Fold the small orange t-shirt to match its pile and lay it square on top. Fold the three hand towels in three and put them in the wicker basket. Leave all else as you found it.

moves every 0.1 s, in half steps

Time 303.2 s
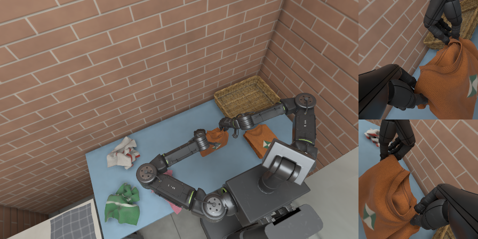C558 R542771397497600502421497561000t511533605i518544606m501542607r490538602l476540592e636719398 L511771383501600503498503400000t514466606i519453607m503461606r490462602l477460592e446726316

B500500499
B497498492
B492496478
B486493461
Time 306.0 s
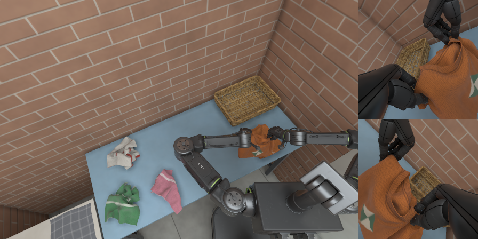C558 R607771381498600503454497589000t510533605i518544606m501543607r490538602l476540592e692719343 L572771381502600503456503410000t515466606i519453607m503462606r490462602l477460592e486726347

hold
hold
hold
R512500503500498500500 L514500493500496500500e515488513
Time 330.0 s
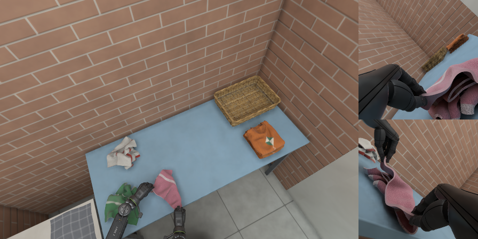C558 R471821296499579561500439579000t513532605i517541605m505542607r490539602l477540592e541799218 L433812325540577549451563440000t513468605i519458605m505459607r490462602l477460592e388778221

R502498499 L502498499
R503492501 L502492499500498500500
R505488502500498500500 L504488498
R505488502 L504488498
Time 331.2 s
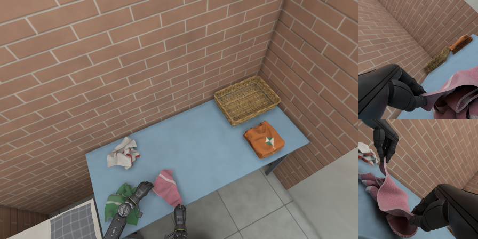C558 R472815298498579561497439579000t513532605i517541605m505542607r490539602l477540592e542799218 L434806326539577551453564439000t513468605i519458605m505459607r490462602l477460592e384774221

R504486503 L502488499
R504488505502496499500 L502488499
R506488504 L501488497500498500500
R505488502 L501490497
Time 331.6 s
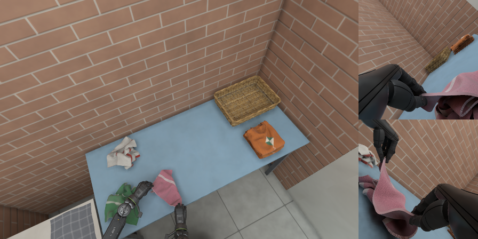C558 R472812299497579561496438579000t513532605i517541605m505542607r490539602l477540592e543799218 L434804326538577551454564439000t513468605i519458605m505459607r490462602l477460592e382772222

R505486502501498502500 L501488497
R504488503 L504488498
R504488503500498500500 L504488498
R504488503500498500500 L502488499502498499500
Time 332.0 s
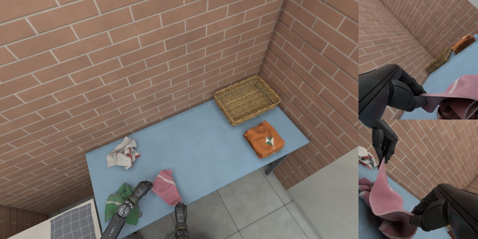C558 R473810299496579561495438579000t513532605i517541605m505542607r490539602l477540592e544799219 L434802326538577551454564438000t513468605i519458605m505459607r490462602l477460592e381770222

R505488502 L502488499
R505488502500498500500 L502488499
R505488502502496499500 L504488498500498500500
R504488503 L501488497
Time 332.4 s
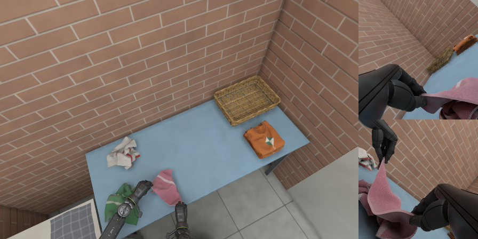C558 R473807300495579562494438578000t513532605i517541605m505542607r490539602l477540592e544799219 L434800326538577552455564438000t513468605i519458605m505459607r490462602l477460592e379768222

R504488503 L501488497
R504486503500498500500 L501488497
R505486502 L504488498500498500500
R505488502 L504488498
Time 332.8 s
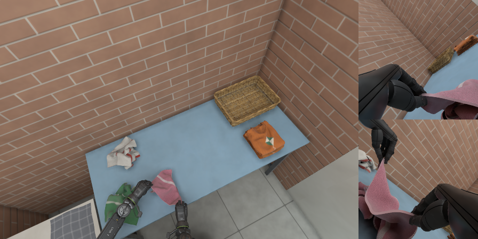C558 R474805301495579561493438578000t513532605i517541605m505542607r490539603l477540592e544799220 L434797326537577552456564438000t513468605i519458605m505459607r490462602l477460592e377765223

R505490502501498502500 L502490499
L502494499
hold
R502500499
L501500497
hold
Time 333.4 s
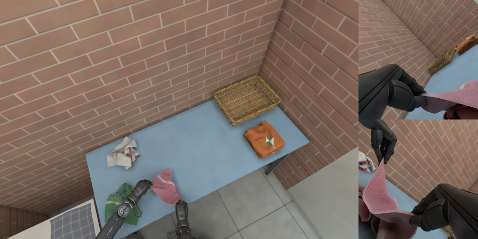C558 R474804301494578562493438578000t513532605i517541605m505542607r490539603l477540592e545799220 L434796326537577552456564437000t513468605i519458605m505459607r490462602l477460592e376763224

hold
hold
R508486503500498500500 L504488500500498500500
R514470511502494499500 L510474502502496499500
R523448520502492499500 L515454504502492499500
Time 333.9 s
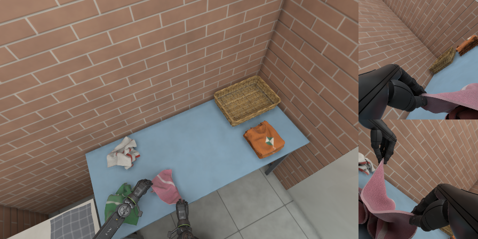C558 R475800302493578562491438578000t513532605i517541605m505542607r490539602l477540592e546799221 L435794326537576553457565437000t513468605i519458605m505459607r490462602l477460592e374760225

R531432528504488500500e524500537 L513440505504490498500
R535420532504488500500e527498547 L509432505502486499500
R537416531507488501500e526496552 L509430505502486499500
R537414531507488501500 L513428505502486499500
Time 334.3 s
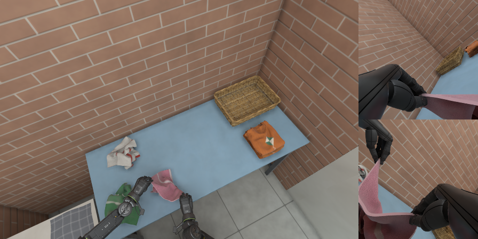C558 R481787308488577563486436575000t513532605i517541605m505542607r490539602l477540592e550799227 L437782328533575557462566435000t513468605i519458605m505459607r490462602l477460592e368743233

R537414531507488501500 L515428504504488498500
R537414531507488501500 L517426503504488498500
R536414530505488502500 L520426504504488498500
R536414530505488502500 L520426504504488498500
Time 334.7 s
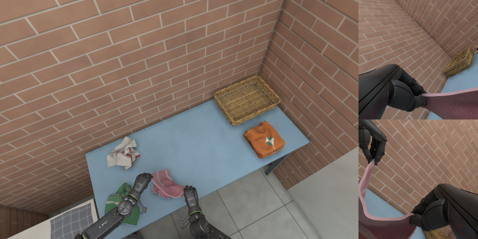C558 R486772314483575564481433572000t513532605i517541605m505542607r490539602l477540592e554798236 L439769329529574561468568434000t513468605i519458605m505459607r490462602l477460592e367737235

R536416530505490502500e518480576 L520424504504490498500
R536414530507490501500 L522424505505490497500
R538414529507490501500 L522422505505490497500
R539414526507490501500 L522422505505490497500
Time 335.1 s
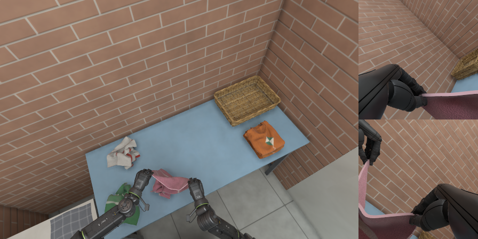C558 R492757319479572566477431569000t513532605i517541605m505542607r490539603l477540592e557794249 L442756330526572564473570434000t513468605i519459605m505459607r490462602l477460592e367734237

R539414526507492501500 L522420505506490499500
R538414524508492503500 L524420504506490499500
R536414525508492503500 L524420504506490499500e510482535
R539414526506492504500 L524420504505490497500e512476539
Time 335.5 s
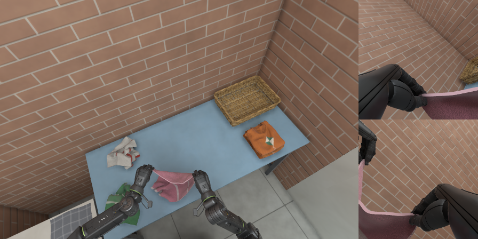C558 R498742324474569567475428565000t513532605i517541605m505542607r490539603l477540592e560789260 L446742332523569568477572434000t513468605i519459605m505459607r490462602l477460592e368731242

R539414526506492504500 L527418505507490497500
R538414524508494503500 L527418505508490498500
R538414524508494503500 L529416504508490498500
R538414524508494503500e539430564 L528416502508492498500
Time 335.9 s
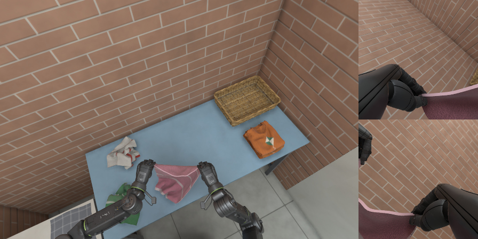C558 R504727329471566569473425561000t513532605i517541605m505542607r490539603l477540592e562781271 L450727333520566572482575436000t513468605i519459605m505459607r490462602l477460592e371728249

R537414522509494505500e565414562 L528416502508492498500
R539412522509494505500e581404555 L529416502510492498500
R541414521509494505500e584400542 L532414503510492498500
R541412521509494505500e579398531 L532414503510492498500
